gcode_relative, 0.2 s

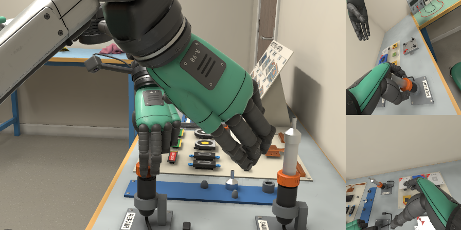R 537 -227 271, 4 75 -66, 88 -34 -33, 96, tips 15 -12 123, 21 106 124, 4 106 125, -13 107 122, -28 104 102. L 449 0 118, 0 1 -100, -20 98 1, 31, tips 13 -24 124, 24 -69 125, 7 -69 126, -10 -43 56, -22 -42 51. Camera 479 -702 402, 2 96 -26, 100 -2 2

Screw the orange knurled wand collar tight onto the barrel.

T1 G91 G1 X0.1 Y-0.1 Z0.0
T2 G91 G1 X-0.6 Y-0.7 Z0.1 A0.2 B0.1 C-22.0 S15.9
T2 M100 (thumb) 1.8 -0.8 0.0
T2 M100 (middle) -0.7 0.9 -0.1
